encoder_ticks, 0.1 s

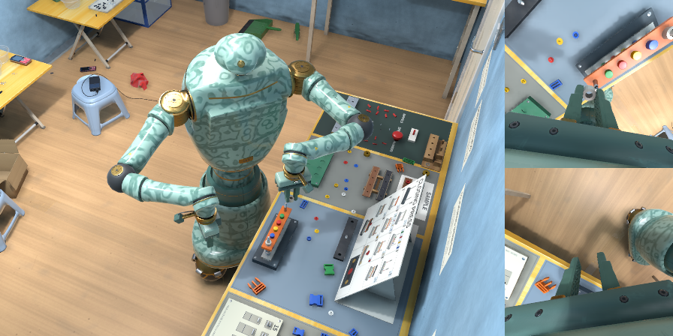R joints 83 54 -72 108 119 -118 2, 492 -267 118, 0 0 -100, -100 -1 0, 27. L joints 97 20 -81 103 128 -121 118, 465 45 167, 0 1 -100, -10 -99 -1, 19. Torso joints 245. Base. Camera 1426 -498 1479, -63 26 -73, 38 93 1
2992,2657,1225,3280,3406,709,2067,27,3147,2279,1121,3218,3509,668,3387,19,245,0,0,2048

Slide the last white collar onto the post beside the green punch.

2993,2657,1225,3281,3407,708,2068,27,3131,2250,1131,3194,3493,661,3393,0,245,0,0,2048
